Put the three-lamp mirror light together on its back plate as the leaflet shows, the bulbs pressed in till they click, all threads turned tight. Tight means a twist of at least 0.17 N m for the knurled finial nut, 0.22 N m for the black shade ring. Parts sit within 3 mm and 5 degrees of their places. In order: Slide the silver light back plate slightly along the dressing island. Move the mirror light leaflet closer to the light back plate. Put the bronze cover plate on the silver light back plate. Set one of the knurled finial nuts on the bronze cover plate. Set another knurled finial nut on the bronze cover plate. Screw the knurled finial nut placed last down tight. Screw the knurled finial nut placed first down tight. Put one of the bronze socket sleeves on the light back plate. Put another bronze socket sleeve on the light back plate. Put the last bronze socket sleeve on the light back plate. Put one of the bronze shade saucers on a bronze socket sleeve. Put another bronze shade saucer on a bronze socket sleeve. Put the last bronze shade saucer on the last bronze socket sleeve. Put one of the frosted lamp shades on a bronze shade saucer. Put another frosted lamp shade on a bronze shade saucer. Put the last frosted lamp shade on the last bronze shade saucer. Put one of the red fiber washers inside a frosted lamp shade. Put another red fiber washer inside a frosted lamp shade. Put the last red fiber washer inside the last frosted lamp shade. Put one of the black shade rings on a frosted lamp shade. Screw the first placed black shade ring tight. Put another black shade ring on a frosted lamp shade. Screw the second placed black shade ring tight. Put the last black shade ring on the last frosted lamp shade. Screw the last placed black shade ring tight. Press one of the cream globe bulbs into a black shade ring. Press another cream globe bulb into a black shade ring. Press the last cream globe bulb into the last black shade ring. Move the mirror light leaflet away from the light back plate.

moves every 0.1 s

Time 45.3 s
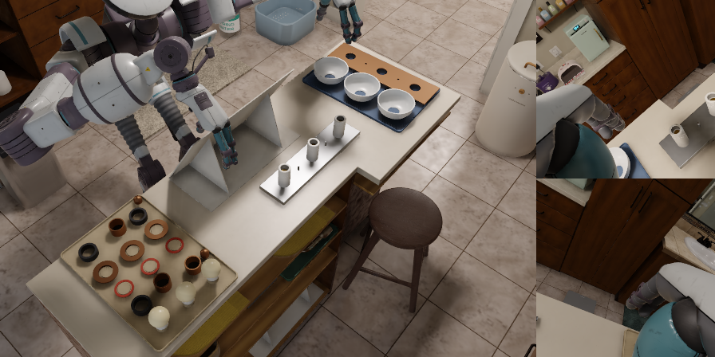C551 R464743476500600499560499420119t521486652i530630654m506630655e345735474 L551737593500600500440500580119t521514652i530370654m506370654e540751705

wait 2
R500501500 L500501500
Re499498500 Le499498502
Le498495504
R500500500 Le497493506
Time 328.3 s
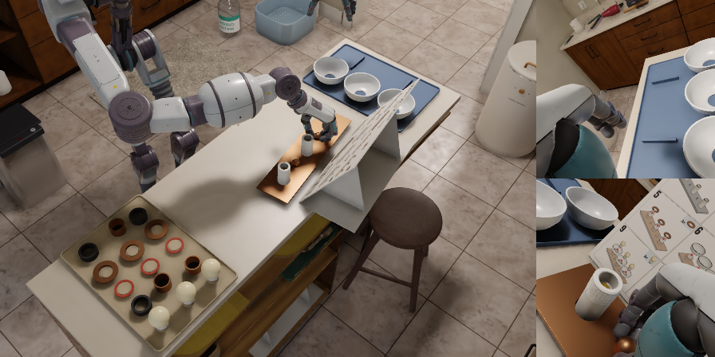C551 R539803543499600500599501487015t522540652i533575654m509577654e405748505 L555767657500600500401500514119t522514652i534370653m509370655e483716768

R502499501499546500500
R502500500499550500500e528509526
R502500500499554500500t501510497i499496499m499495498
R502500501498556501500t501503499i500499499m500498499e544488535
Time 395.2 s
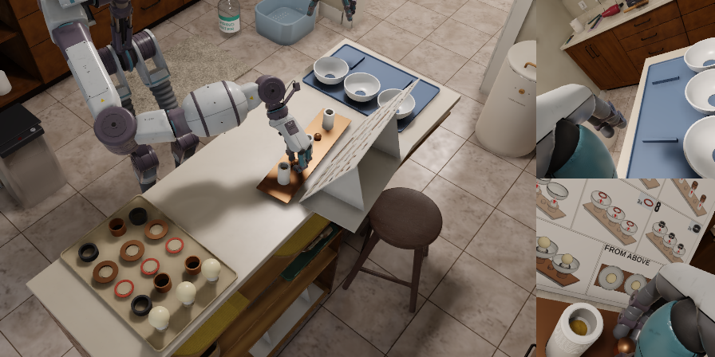C551 R521803514501600501547501412016t520539653i533575654m509577654e396760505 L554767657500600500401500514119t522514652i534370653m509370655e483716768

R500500501498499501500t500500499e502497499
R499500500499463501500i500502500m500501500e472488477
R497499498500447500500t500499500i500502500
R497499499501446499500t500498500i500503500m500502499e462487475
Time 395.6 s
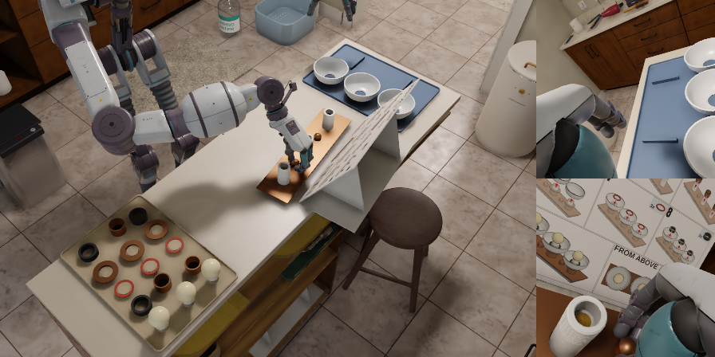C551 R521803514499600500571501430019t521538653i533577654m509579655e391758500 L555767657500600500401500514119t522514652i534370653m509370655e483716768

R499499499501450498500e470479478
R500499500501455498500m501500500e479477482
R500499499502459499500t501504501i500501501m500497501e488475486
R499500499502462499500t501504501
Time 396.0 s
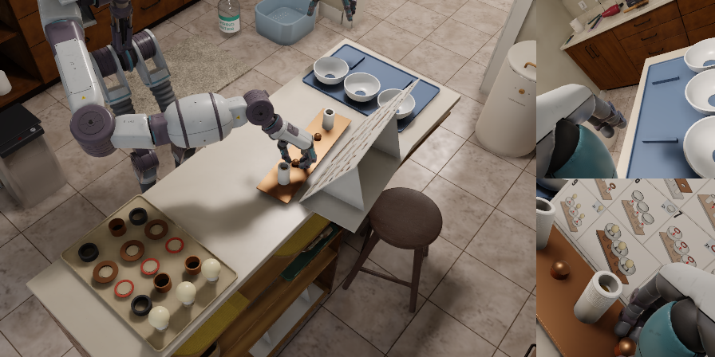C551 R520803514499600498599501488022t521537653i533579654m509580654e382749493 L555767657500600500401500514119t522514652i534370653m509370655e483716768

R500498497502464499500i500501500m500501500
R500500499502482499500t500503499i500497499m500498499e501508503
R501499500502510500500t500508497i500494498m500495498e498526508
R501500501501531500500t501515495i499492498m500492497e496532510
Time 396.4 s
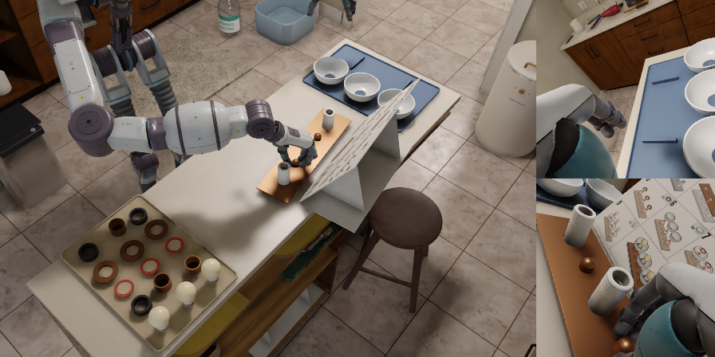C551 R520803513500600499599500516019t522539654i533578654m509578654e382751494 L554767657500600500401500514119t522514652i534370653m509370655e483716768

R501500501500540500500
R501499501499543500500t502515496i499495499m499493498
R502499501499546500500
R502499501498550501500
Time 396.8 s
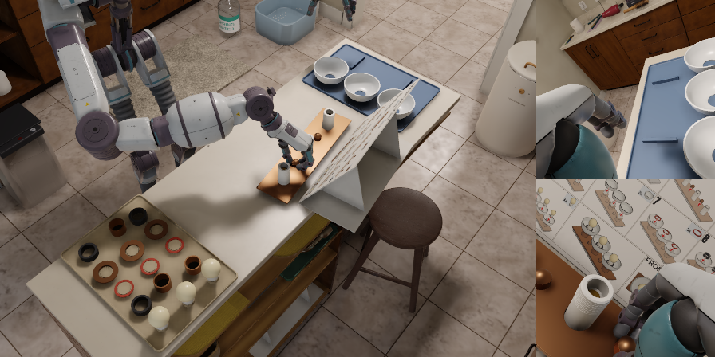C551 R520803514500600501588500453015t522541653i533576654m508577654e384760498 L554767657500600500401500514119t522514652i534370653m509370655e483716768

R502500500498554501500t501509497i500496499m500495498e538511525
R502499500498556501500t500502500i500499500m500499500
R502499500498543501500t500499500i500501500m500501500
R501500501498504501500e506497502
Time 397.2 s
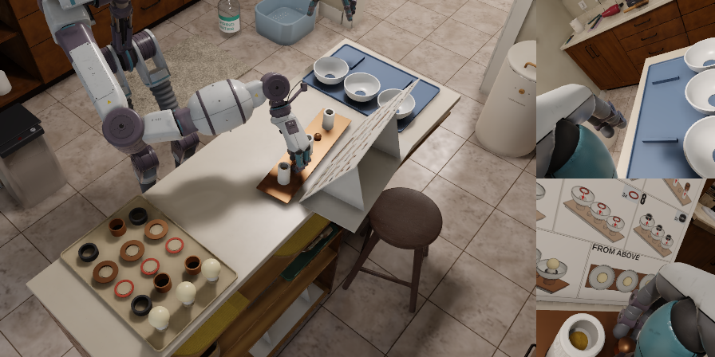C551 R521803514501600501541501409017t521539653i534575654m508577654e399765509 L555767657500600500401500514119t522514652i534370653m509370655e483716768

R500500500499466501500i500502500m500501500
R497499498499448500500t500499500i500502500m501500500e460486470
R497500499500445499500t500499499i500502500m501502499
R498499499501449499500e469480476
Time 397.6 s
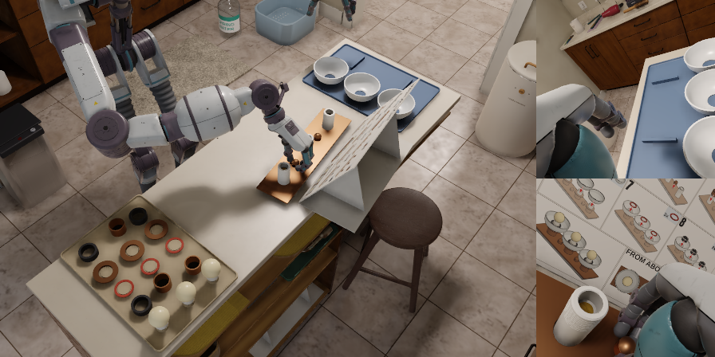C551 R520803514499600499582500443020t522538653i534578654m509579654e387760500 L554767657500600500401500514119t522514652i534370653m509370655e483716768

R500499500502453499500t499500500i500501501m500499500e479477480
R500498499502457499500t499503501i500497501m500497501e487473484
R500500499502460499500m500496501
R500498497502463499500t500501500i500499500m499500500
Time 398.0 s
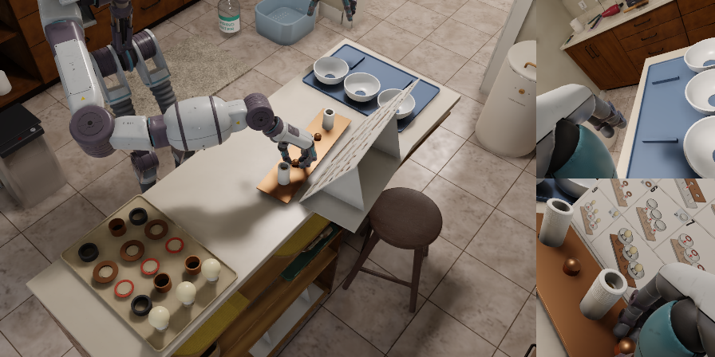C551 R520803514499600498600501502019t521538654i534576655m509578655e382750494 L555767657500600500401500514119t522514652i534370653m509370655e483716768

R500500499502484499500t501507498i500498499m500498499e501508503
R501499500501513499500t501512496i499495498m500495497e497515504
R500501501501533500500t501516495i499494497m500494497
R501499501500540500500
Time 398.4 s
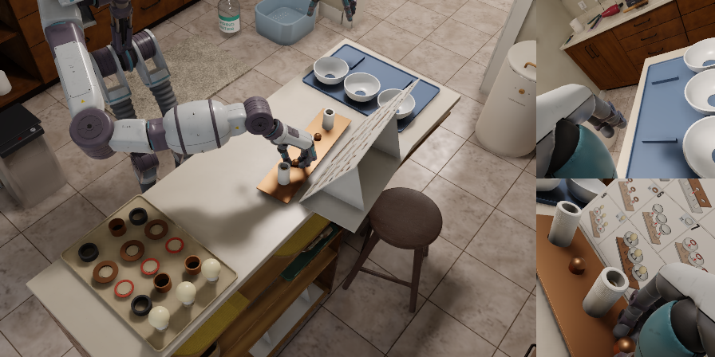C551 R520803513500600500600500503016t521540653i533575654m509577654e381754495 L555767657500600500401500514119t522514652i534370653m509370655e483716768

R501499501500543500500t502515496i499493498m499493498
R502500501499546500500
R502500500499551501500e530512519
R502500500499555501500t501509498i499496499m500496499
